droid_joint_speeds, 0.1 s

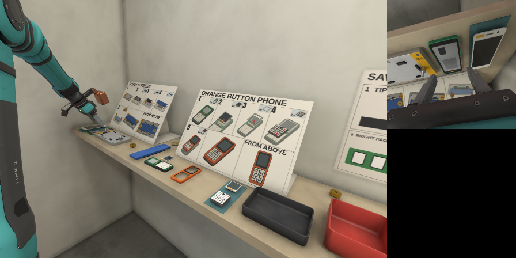R joints -39 10 104 -37 55 80, 692 377 55, 52 -21 -83, 37 93 0, 67. Camera -39 -373 319, 92 28 -28, 30 -95 5

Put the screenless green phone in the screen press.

[0.01, 0.03, 0.05, -0.03, -0.06, 0.05, 0.39]
